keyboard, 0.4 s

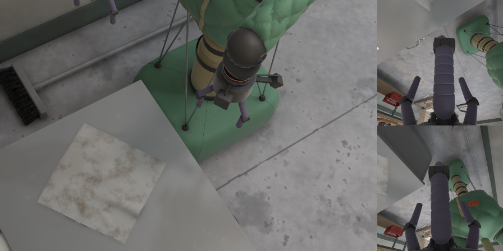R -70 1207 888, 0 100 0, -54 0 84, 102. L 223 1172 611, 0 100 0, -54 0 84, 102. Camera 2252, 11 90 43, 99 -12 0

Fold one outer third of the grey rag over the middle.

R> a3 f10 s22 q4 j1 x21 L> a11 f13 s7 q4 j1 x21
